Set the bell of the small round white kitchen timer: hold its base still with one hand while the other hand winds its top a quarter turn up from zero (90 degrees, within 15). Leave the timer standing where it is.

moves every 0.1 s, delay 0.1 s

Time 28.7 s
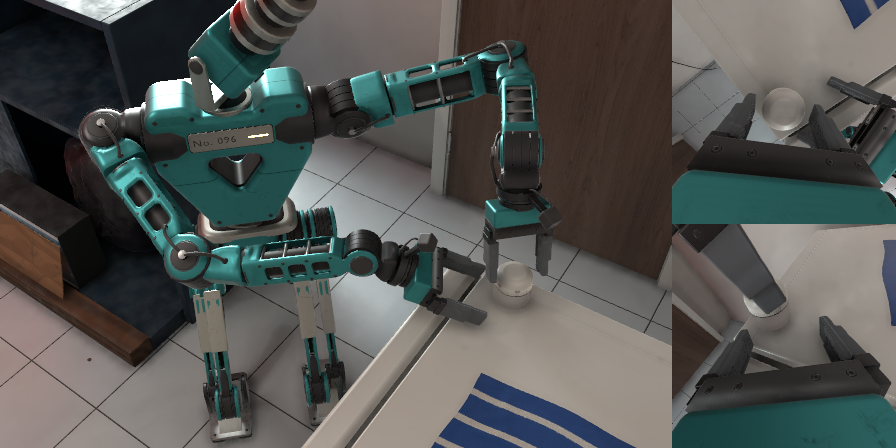C543 R556738454592538489489500401094e433726468 L568728456505595470401500484076e573684546

L500501500
hold
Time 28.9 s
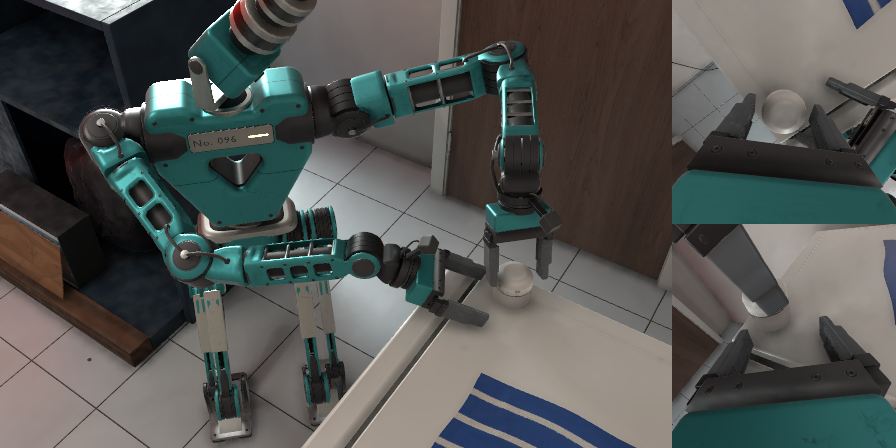C543 R556738454592538489488500401094e432726468 L568729456505595469401500484076e573684546

L500500500500500500474
hold
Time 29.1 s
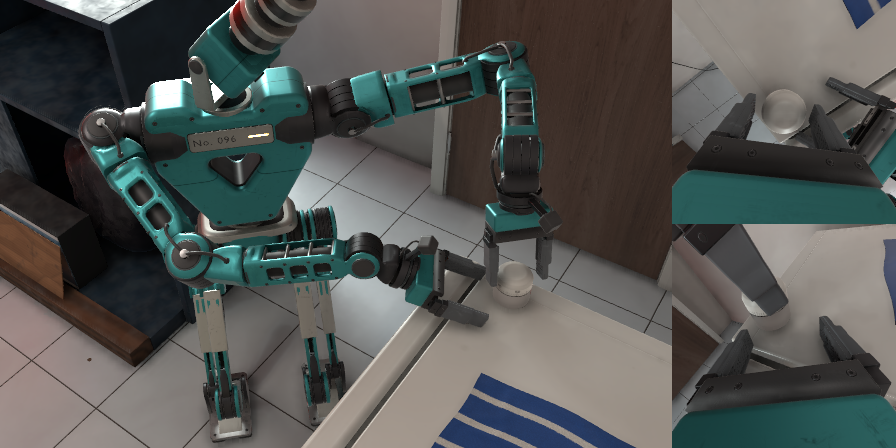C543 R556738454592538489488500401094e432726468 L568729456505595469401500484076e573684546

hold
hold
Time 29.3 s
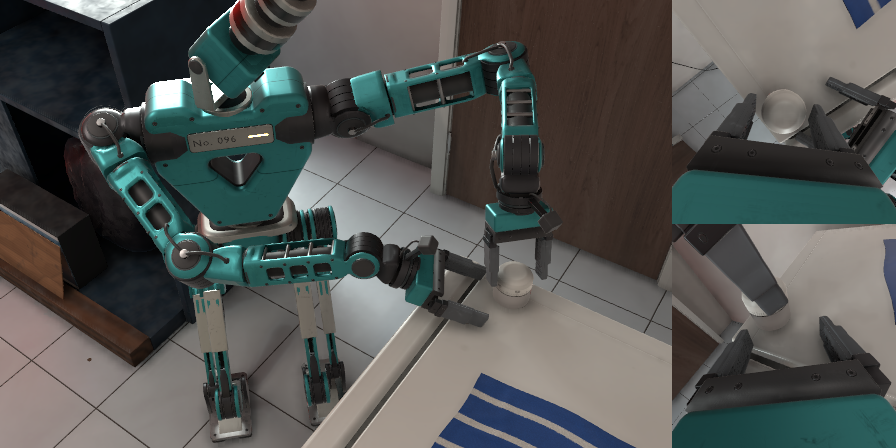C543 R556738454592538489488500401094e432726468 L568729456505595469401500484065e573684546

hold
hold
